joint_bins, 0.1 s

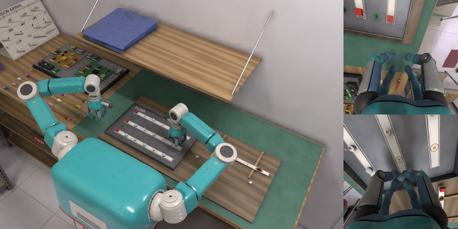R joints 91 36 -62 96 -88 100 -35, 451 -69 881, 0 0 -100, 41 -91 0, 12, tips 0 -12 122, 13 0 122, 0 13 122, -13 0 122. L joints 82 95 -53 130 -66 96 -68, 335 337 947, 0 0 -100, -59 -81 0, 29, tips 0 21 123, 21 0 123, 0 -21 123, -21 0 123. Torso joints 305. Base. Camera -449 -547 2116, 61 35 -71, 52 -85 3

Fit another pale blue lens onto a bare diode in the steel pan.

130 124 127 123 128 128 128 0 128 128 128 128 128 128 128 128 128 128 128 128 128 128 128 128 128 128 128 59 128 128 128 128 128 128 128 128 128 128 128 128 128 128 128 128
